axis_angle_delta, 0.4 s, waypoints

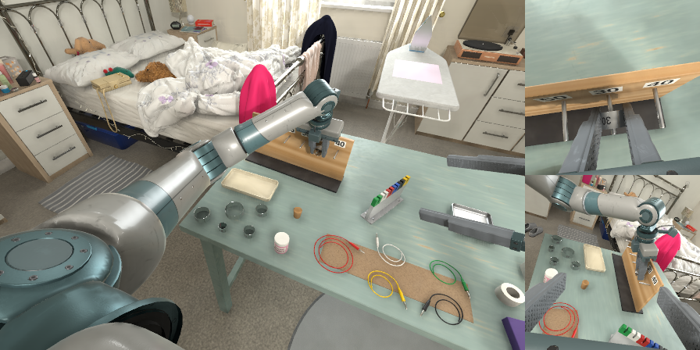R 572 -18 317, 18 90 -39, 95 -6 29, 128. L 780 306 128, 41 5 -91, 13 -99 0, 29. Camera 110 63 640, 60 43 -67, 59 -81 1

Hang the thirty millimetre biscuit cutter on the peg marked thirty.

right position: 0.0 0.0 0.0; rotation: 0.66 0.63 0.40 0.1
left position: 0.6 0.1 -0.7; rotation: 0.28 -0.96 0.05 0.6; gripper: 2.1
